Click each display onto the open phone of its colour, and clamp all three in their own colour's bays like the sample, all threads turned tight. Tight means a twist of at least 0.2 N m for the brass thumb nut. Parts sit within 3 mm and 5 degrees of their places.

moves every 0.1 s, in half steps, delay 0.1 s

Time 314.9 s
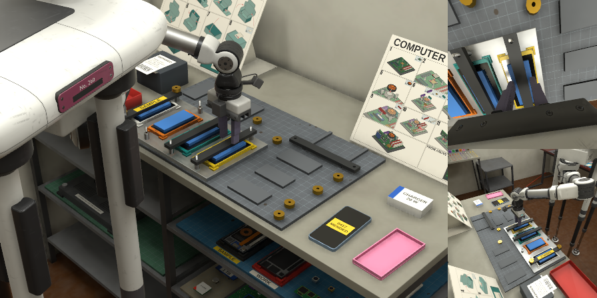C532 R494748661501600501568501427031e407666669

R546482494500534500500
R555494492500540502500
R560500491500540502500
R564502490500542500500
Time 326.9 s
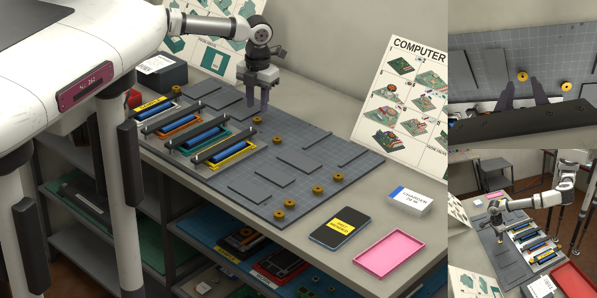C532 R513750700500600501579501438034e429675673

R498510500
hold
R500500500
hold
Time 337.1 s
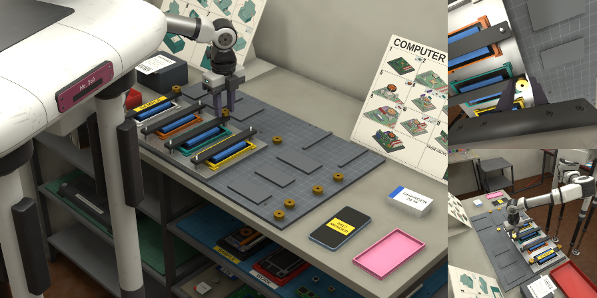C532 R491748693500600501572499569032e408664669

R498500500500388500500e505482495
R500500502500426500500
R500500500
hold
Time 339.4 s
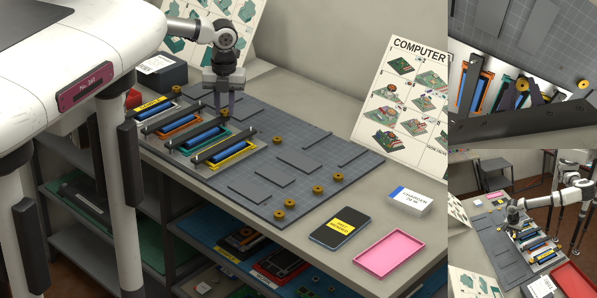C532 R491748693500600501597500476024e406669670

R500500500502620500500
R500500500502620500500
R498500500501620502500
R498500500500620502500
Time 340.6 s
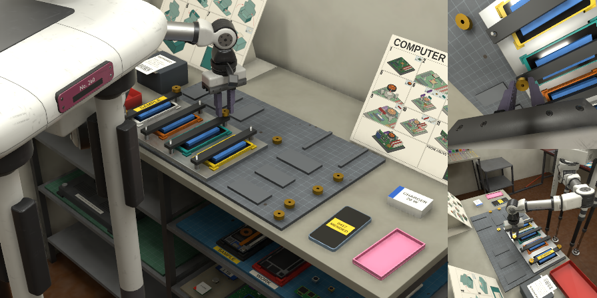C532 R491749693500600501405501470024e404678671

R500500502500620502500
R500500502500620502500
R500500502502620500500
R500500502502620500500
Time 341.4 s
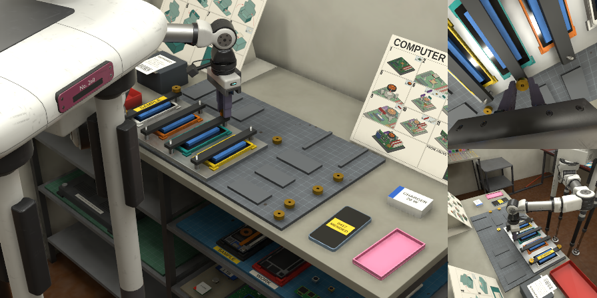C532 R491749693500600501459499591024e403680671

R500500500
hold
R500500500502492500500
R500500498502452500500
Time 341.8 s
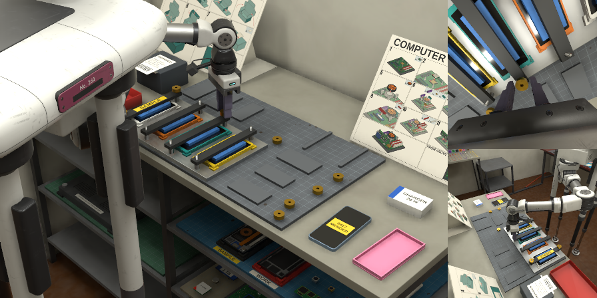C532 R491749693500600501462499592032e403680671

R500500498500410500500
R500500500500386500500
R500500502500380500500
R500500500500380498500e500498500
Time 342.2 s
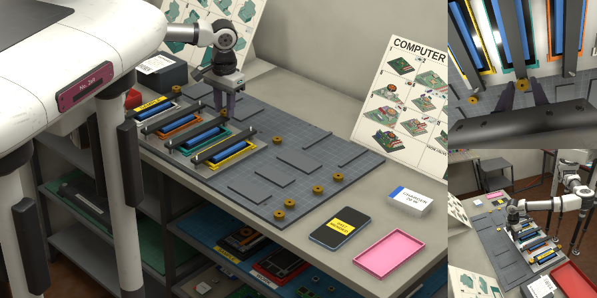C532 R491749693500600502416499553032e404678671

R500500500500380498500
R500500500500380498500
R500500500500380498500
R500500500500380498500
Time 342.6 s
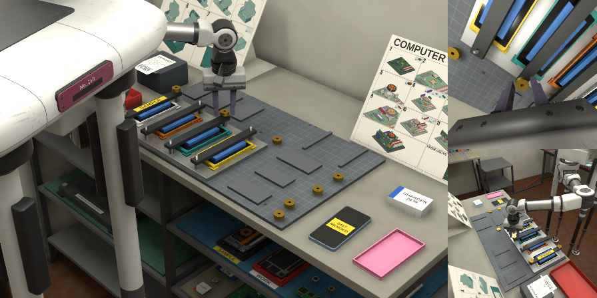C532 R491749693500600502404501473032e404677671

R500500500498378500500
R500500500498378500500
R500500500500380500500
R500500500500380498500
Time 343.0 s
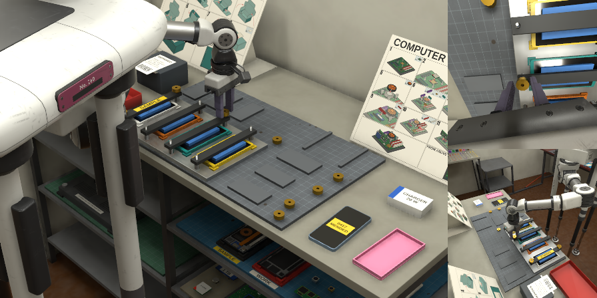C532 R491749693500600501447501415032e405676671

R500500500500380498500
R498500500500380500500
R500500500500380500500
R502500500500380500500
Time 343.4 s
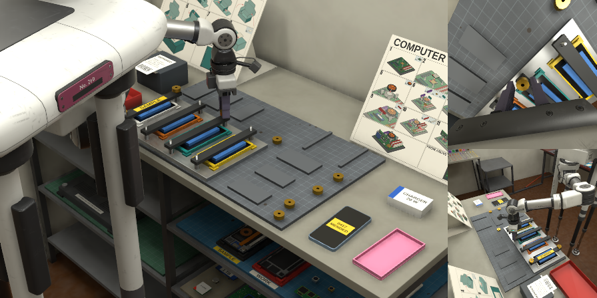C532 R490749693500600501527501404032e405673671

R500500500500380498500
R500498500500380500500e500490498
R500500500500380500500
R500500500500380500500
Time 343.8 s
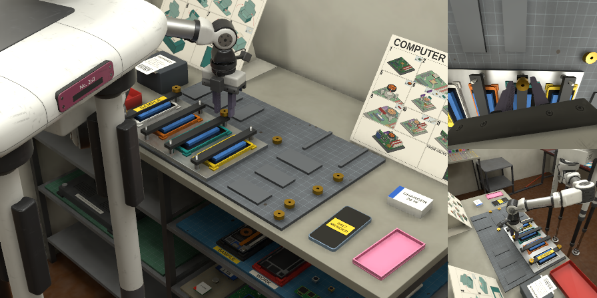C532 R491748693500600501594500465032e406670670

R500500500500380498500
R500498500500380498500
R500500500500378500500
R500500500500378500500
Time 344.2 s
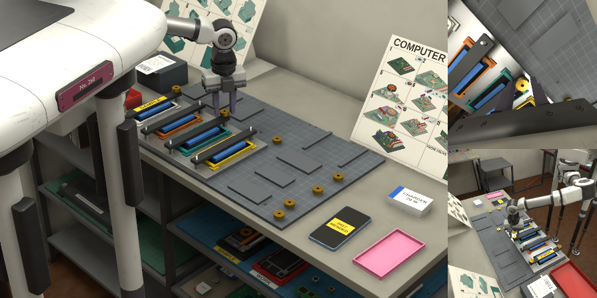C532 R491748693501600501589499546032e407666669

R500500500500380500500
R498500500500380500500
R500500500500388500500
R500500500500426500500
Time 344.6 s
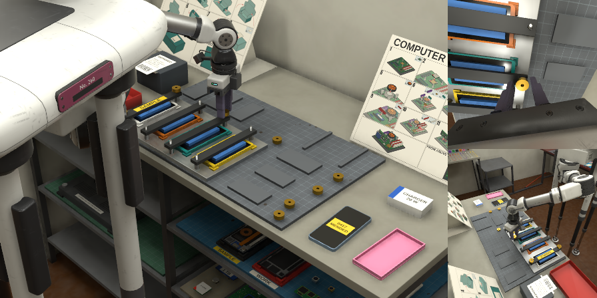C532 R491748693500600501535499594032e408662669

R500500500500470500500
R500500500
R500500500500500500480
hold
hold
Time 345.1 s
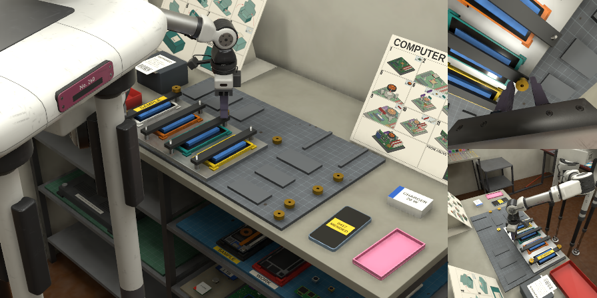C532 R491748693500600501502499600032e409660668

hold
hold
hold
hold
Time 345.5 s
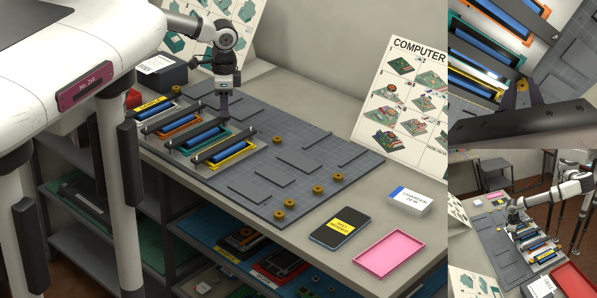C532 R491748693500600501502499600023e409660668

hold
R500500500500546500500
R500500500500594500500
R500500500500618500500
R500500500500620500500
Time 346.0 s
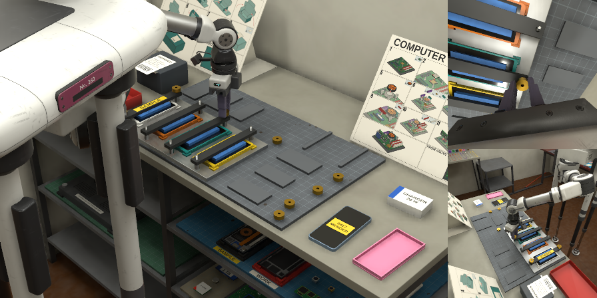C532 R491748693500600501542499591023e408662669

R500500500500620500500
R500500500500620502500
R500500500500620502500
R500500500500620502500
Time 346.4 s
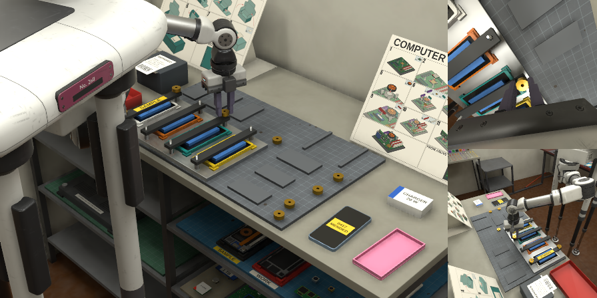C532 R491749693500600501595499530023e407666670

R500500500500622502500
R500500500500622502500
R500500500500620502500
R498500500500620502500
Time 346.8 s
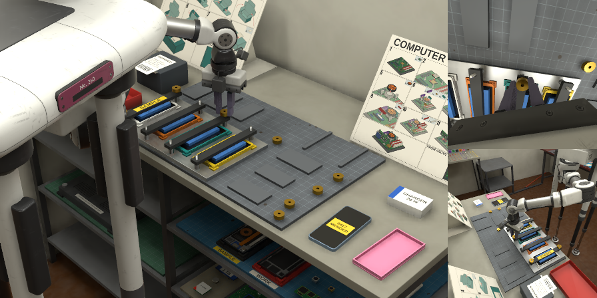C532 R491749693501600501586500449023e406670670

R498500500500620502500
R498500500500620502500
R498500500501620502500
R498500500502620500500
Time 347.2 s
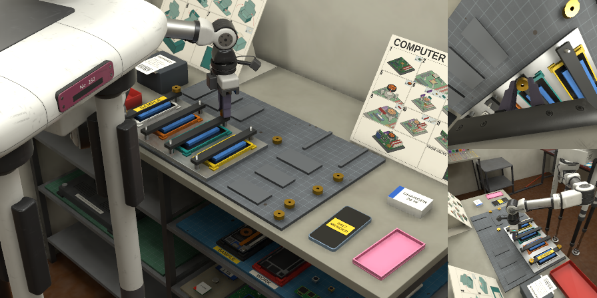C532 R491749693500600501520501402023e405673671

R498500500500620500500
R498500501500622502500
R498500501501622502500
R500500502501620502500
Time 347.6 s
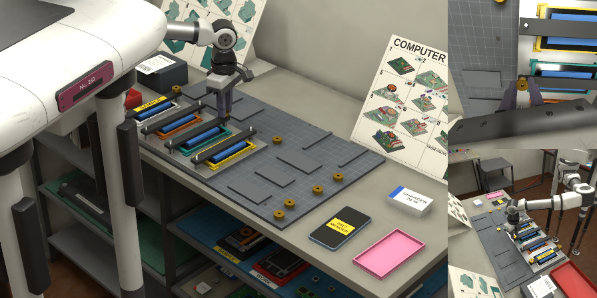C532 R491749693500600501440501420023e404676671

R500500502500620502500
R500500502500620502500
R500500502500620500500
R500500502502620500500
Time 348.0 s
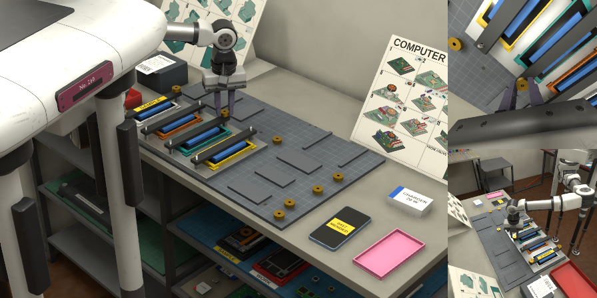C532 R491749693500600501400500490023e404678671

R500500502502620500500
R500500502501620502500
R500500502501620502500
R501500502501614502510
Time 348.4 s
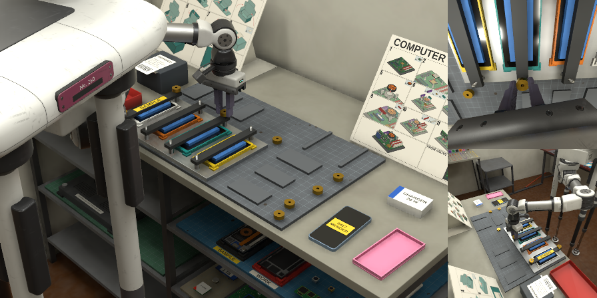C532 R491749693500600501426500567023e404679671

R501500502500574500500
R501500502500532500500
hold
hold
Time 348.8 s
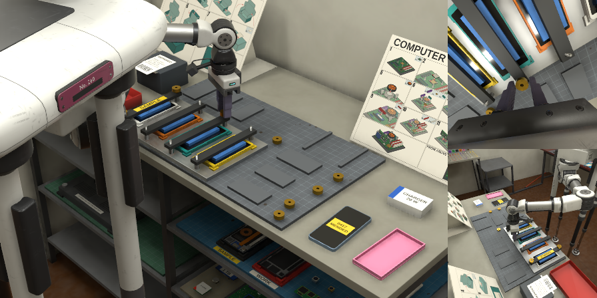C532 R491749693501600501462499592033e403680671

hold
R500500498500492500500
R500500498500452500500
R500500500500410500500e500500500
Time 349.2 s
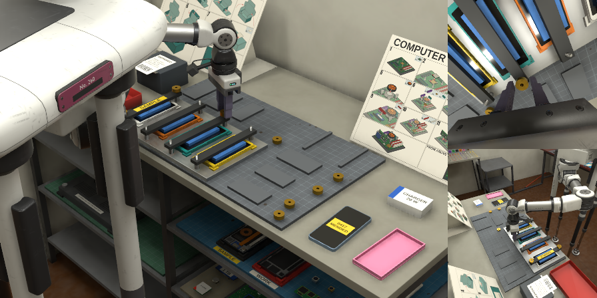C532 R491749693500600501451499587033e404680671

R500500500500386500500
R500500500500380500500
R500500500500380500500
R500500500500380498500
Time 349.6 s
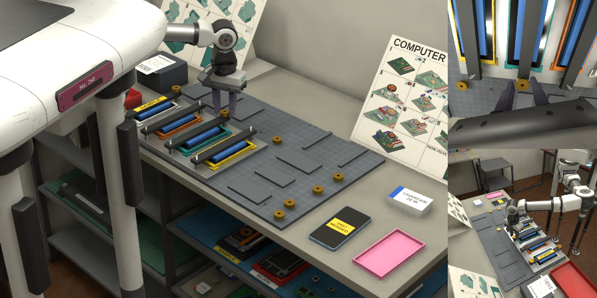C532 R491749693500600501406500534033e404679671

R500500500500380498500
R498500500500378500500
R500500500500380500500
R500500500500380500500
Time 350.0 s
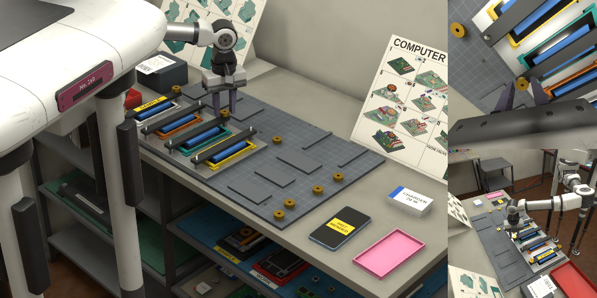C532 R491749693500600501412501453033e404677671

R500500500500380498500
R500500500500380498500e498498500
R500500500500380498500
R500500500500380500500
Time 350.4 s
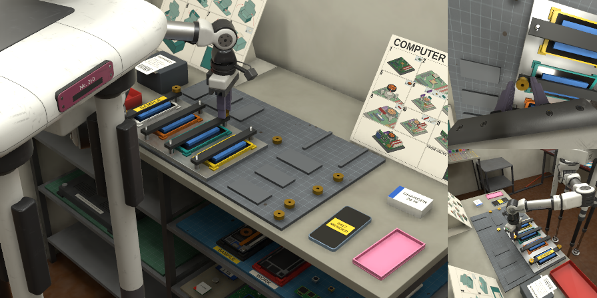C532 R491749693500600502475502403033e404676671

R500500500500378500500
R500500500500378500500
R500500500500380498500
R500500500500380498500
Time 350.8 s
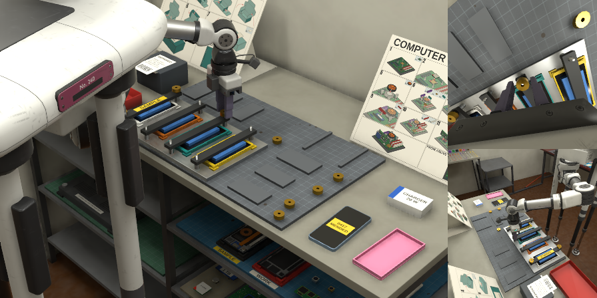C532 R491749693500600501556501417033e405674671

R500500500500380498500
R500500500500380500500
R500500500500380500500
R500500500500380500500
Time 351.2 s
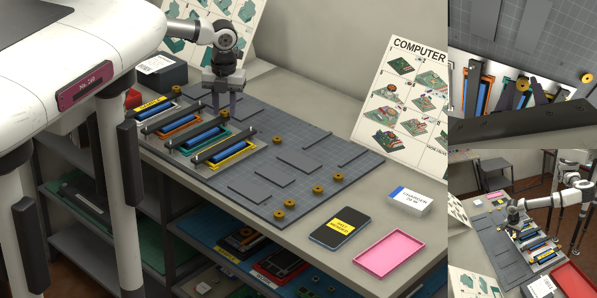C532 R491749693500600501599500486033e406670670

R500500500500380498500
R500500500500380498500
R500500500500380500500
R500498500500380500500
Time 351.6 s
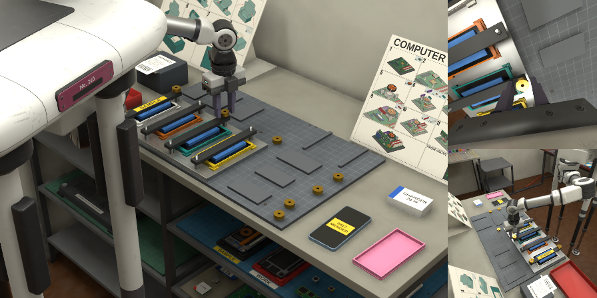C532 R491749693500600502570499571033e407665669

R500500500500380500500
R498500500500386498500
R500500500500426498500
R500500500500468500500
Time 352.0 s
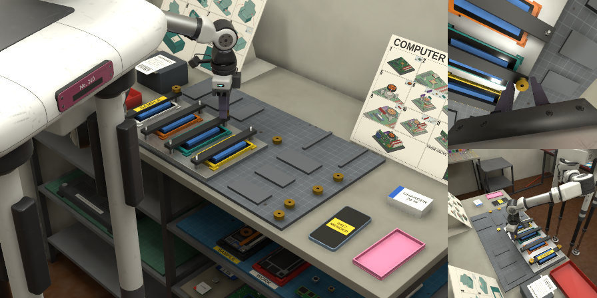C532 R491749693500600502505498600033e409661668

hold
R500500500500500500480
hold
hold
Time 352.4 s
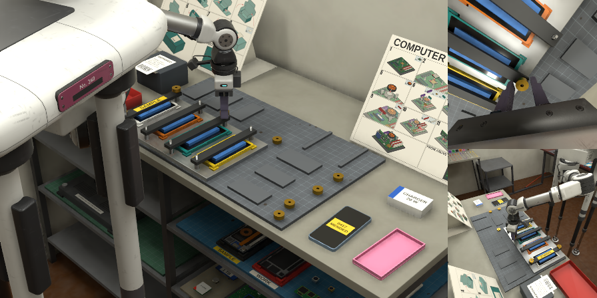C532 R491749693500600502502498600025e409661668

hold
hold
hold
R500500500500548500500
R500500500500594502500
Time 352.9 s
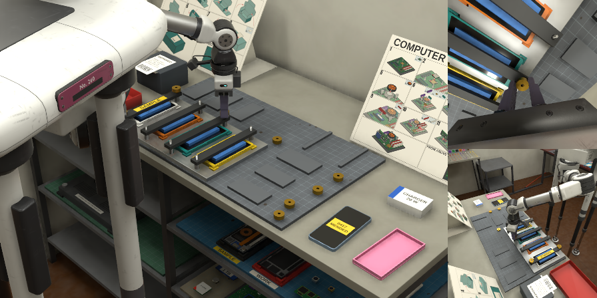C532 R491749693500600502512498599024e409661669

R500500500500618502500
R500500500500618502500
R500500500500620500500e488530506
R500500500500620500500
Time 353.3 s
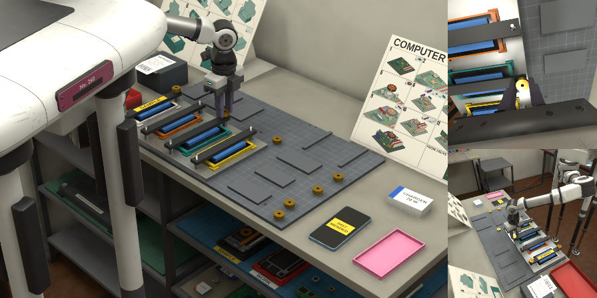C532 R491749693500600502575499567024e407665669

R500500500500622502500
R500500500500622502500
R500500500500620502500
R500500500500620502500
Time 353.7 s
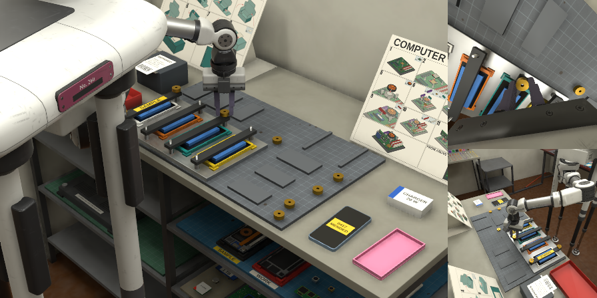C532 R491749693501600502599500488024e406669670

R500500500500620502500
R500500500500620502500
R500500500500620502500
R498500500500620502500
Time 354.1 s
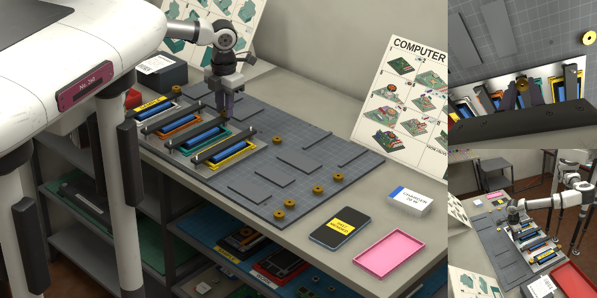C532 R491749693501600501558501419024e405673671

R500500500502622500500
R500500500502622500500
R500500500501620502500
R500500502501620502500
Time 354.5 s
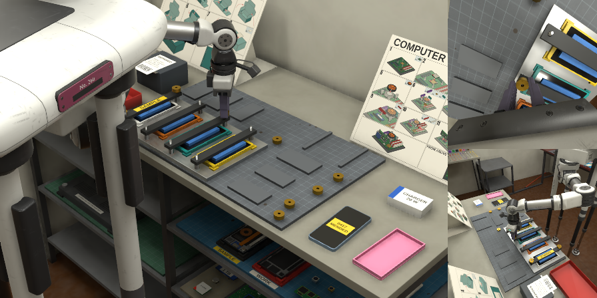C532 R491749693501600501478501402024e404675671

R500500502500620500500
R500500502500620500500
R500500502500620500500
R500500502500620502500
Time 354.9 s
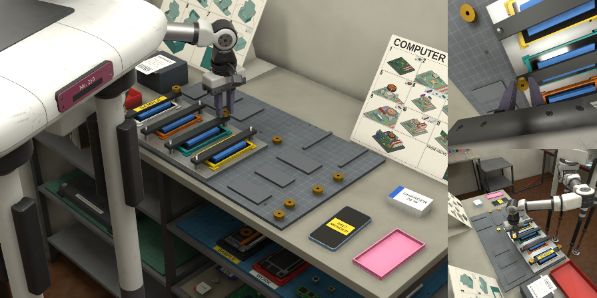C532 R491749693500600501413501450024e404677671

R500500502501620502500
R500500502502622500500
R500500502500622500500
R500500502500620502500
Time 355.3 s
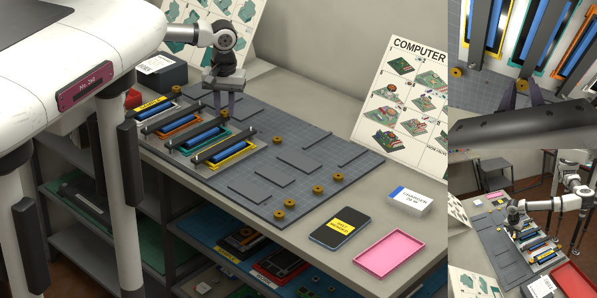C532 R491749693500600501405500532024e404679671

R500500502500620502500
R501500502502612500510
R502500500502574500508
hold
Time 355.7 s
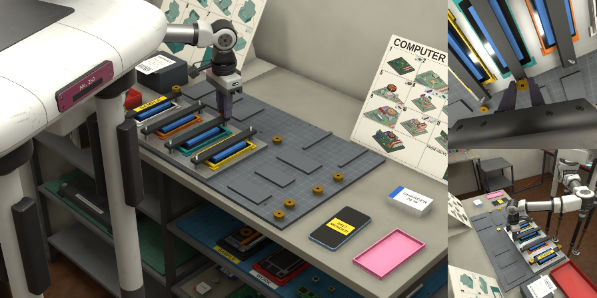C532 R491749693500600501459499591024e403681671

R500500500500506500500
R500500500500494500500
R500500500500454500500
R500500500500410500500
